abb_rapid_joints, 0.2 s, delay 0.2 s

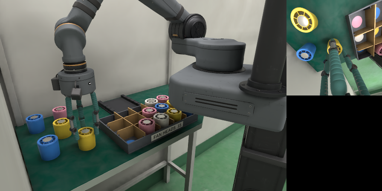R joints 32 -90 48 97 -11 42 49, 402 253 61, -1 -1 -100, -3 -100 1, 56. Torso joints 781. Base. Camera -38 618 389, 48 -80 -36, -86 -51 -1
MoveAbsJ [31.8,-89.7,47.5,97.3,-10.5,41.7,48.5], vmax, fine, tool0;
g_MoveTo 56.0;
Set_torso [781.1];
Set_base [0.0,0.0,0.0];

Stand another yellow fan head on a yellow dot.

MoveAbsJ [31.6,-89.8,43.1,98.6,-12.0,44.9,48.4], vmax, fine, tool0;
g_MoveTo 50.1;
